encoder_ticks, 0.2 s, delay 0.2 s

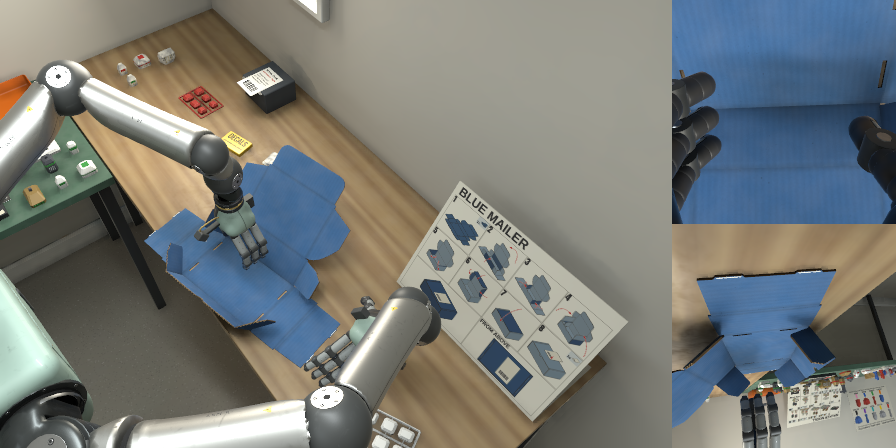R joints 104 41 -130 74 -51 59 -63, 560 -229 94, -28 61 -74, -95 -30 11, 126, tips 0 -102 125, 23 102 129, 0 102 129, -23 102 129. L joints 109 19 -115 94 -69 17 74, 547 82 112, -1 -2 -100, 0 100 -2, 85, tips 0 53 145, 23 -51 147, 0 -51 147, -23 -51 147. Torso joints 689. Base. Camera 192 -619 1200, 41 44 -80, 73 -68 0
3231,2510,574,2889,1469,2720,1334,126,0,-102,125,23,102,129,0,102,129,-23,102,129,3291,2262,742,3118,1260,2245,2895,85,0,53,145,23,-51,147,0,-51,147,-23,-51,147,689,0,0,2048

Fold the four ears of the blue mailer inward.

3230,2508,574,2887,1469,2720,1334,126,0,-102,125,23,102,129,0,102,128,-23,102,129,3291,2263,741,3117,1261,2244,2893,86,0,52,145,23,-51,147,0,-50,147,-23,-50,147,689,-8,-39,2140
